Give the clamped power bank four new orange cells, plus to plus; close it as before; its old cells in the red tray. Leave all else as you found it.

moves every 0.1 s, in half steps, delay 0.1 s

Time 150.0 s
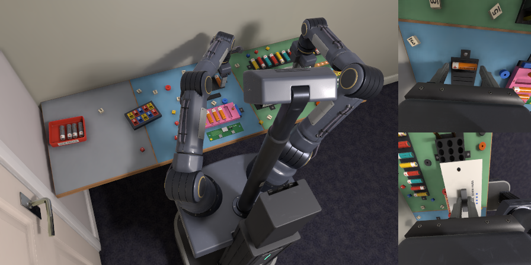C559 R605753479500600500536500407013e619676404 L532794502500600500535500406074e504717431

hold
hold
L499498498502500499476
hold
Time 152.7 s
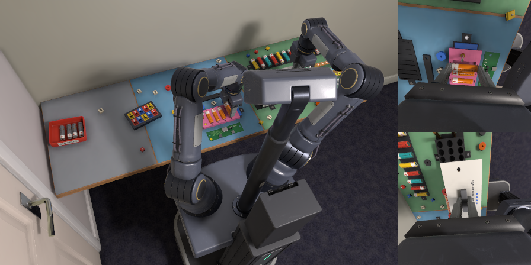C559 R605753479500600500536500407013e619676404 L540789457500600500535500406062e498687406

hold
hold
L499506498
L499514498
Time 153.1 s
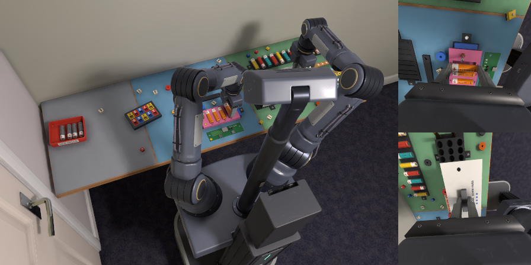C559 R605753479500600500536500407013e619676404 L540789457500600500535500406062e498687406

L499518498
L499518498
L499518498e510506507
L499520498
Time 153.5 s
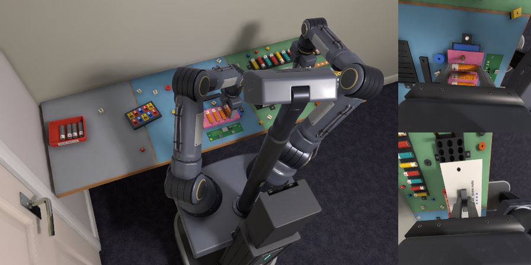C559 R605753479500600500536500407013e619676404 L540793457500600500535500406062e499688408

L498522497
L498526497
L498528497
hold
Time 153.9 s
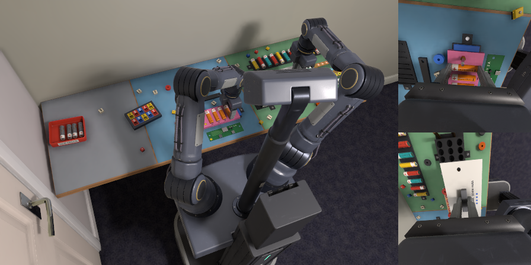C559 R605753479500600500536500407013e619675404 L540793457500600501535500406062e500689409

hold
L498514497500500500512
L498502497
L499500496
L499498496
hold
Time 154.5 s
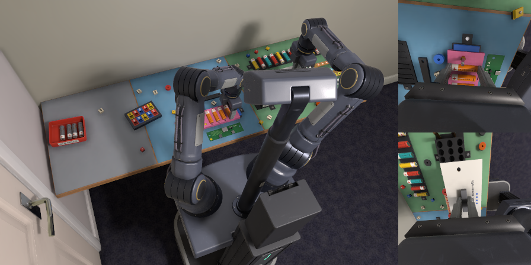C559 R605753479500600500536500407013e619676404 L540793457500600501535501406062e500689408

hold
L499498498
hold
hold
L499484498
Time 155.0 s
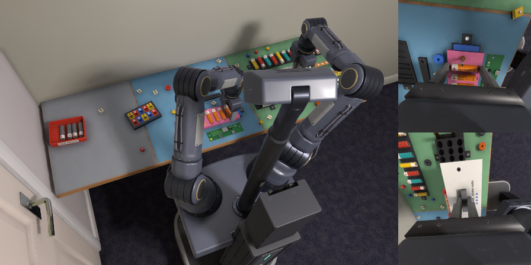C559 R605753479500600500536500407013e619676404 L540793457500600501535500406074e500688408

L499468498
L500452497
L496444501500500500460
L472448519500500500460
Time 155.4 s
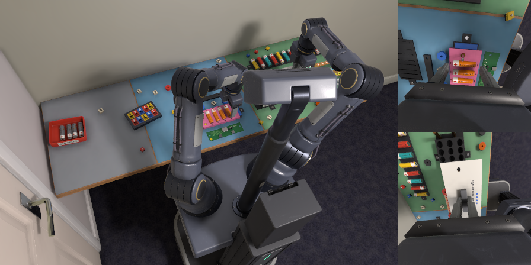C559 R605753479500600500536500407013e619676404 L540786457500600501535501406074e499686406

L446462538500500500460
L429478551
L424492555
L424502555500500500469
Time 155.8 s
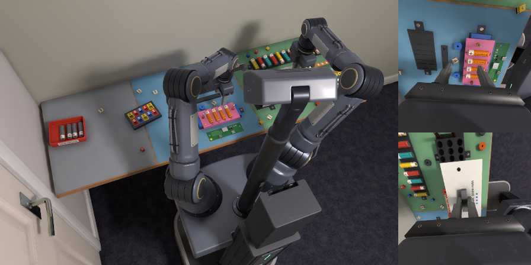C559 R605753479500600500536500407013e619676404 L529779466500600500535500406054e493686405

L430508550
L446516538
L468522521
L486516508
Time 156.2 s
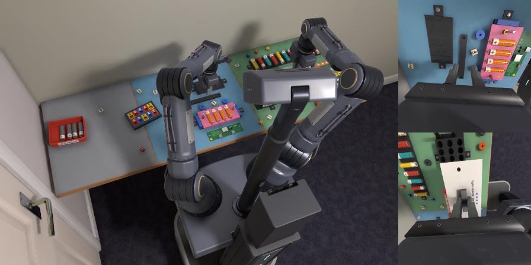C559 R605753479500600500536500407013e619675404 L516782476500600500535500406030e487691410

L496504501
hold
hold
hold
L499524498
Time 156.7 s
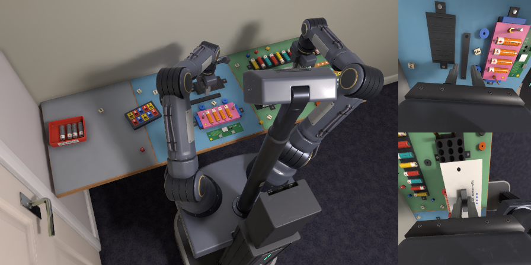C559 R605753479500600500536500407013e619675404 L515783477500600500535500406030e487692411

L498548497
L496558495
L498552497
L498544497
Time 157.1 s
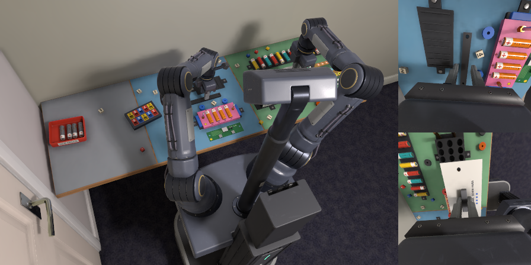C559 R605753479500600500536500407013e619676404 L515793477500600500535500406030e487694414

L499530498
L499516498
hold
hold
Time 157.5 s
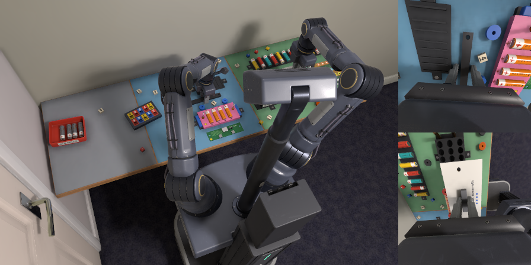C559 R605753479500600500536500407013e619675404 L515799477500600500535500406030e487697417

L499498498500498500478
hold
hold
hold
hold
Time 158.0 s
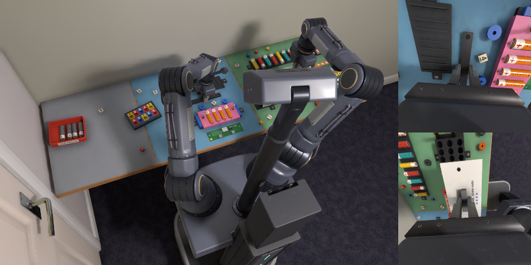C559 R605753479500600500536500407013e619675404 L515799477500600500536500407018e487697417

hold
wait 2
L499476498
L499450498
L500426497
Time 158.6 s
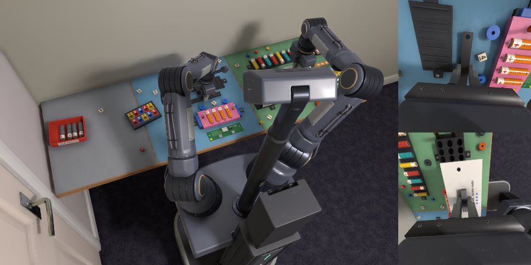C559 R605753479500600500536500407013e619675404 L514795477500600500536500407018e487697416

L503416490
L522432463500502500500
L545458433
L556480415
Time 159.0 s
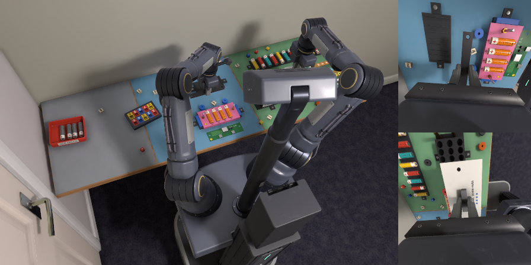C559 R605753479500600500536500407013e619675404 L518781472500600500535500406018e487690409

L556498415
L544512432
L528516454
L513510478
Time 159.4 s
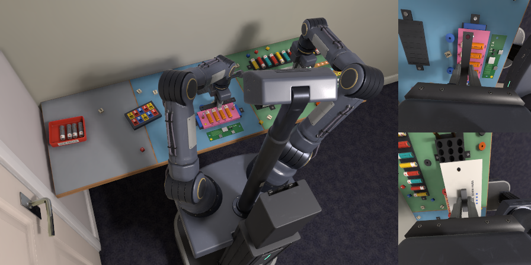C559 R605753479500600500536500407013e619676404 L529781456500600500535501406018e490683400

hold
L500500497500502500500
hold
hold
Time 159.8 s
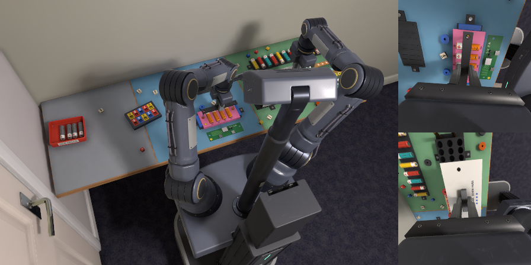C559 R605753479500600500536500407013e619676404 L530782455500600500535500406018e490683400

hold
L498502497
L498506497500498500500
L498510497
L499512498
